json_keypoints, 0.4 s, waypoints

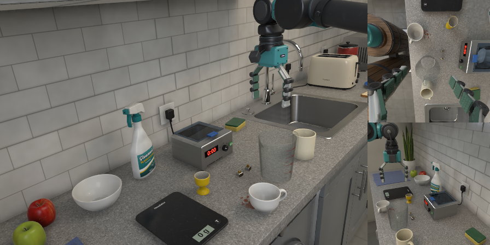R 67 -508 279, 0 0 -100, -22 -98 0, 106. Camera 817 -70 564, -62 -69 -37, -72 69 -8
{"arm": {"points": [67.4, -508.4, 398.7, 80.9, -446.7, 278.8, 53.0, -569.6, 278.7]}}

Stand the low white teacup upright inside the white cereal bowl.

{"arm": {"points": [168.3, -457.1, 295.5, 196.3, -400.4, 175.6, 140.0, -513.1, 175.3]}}
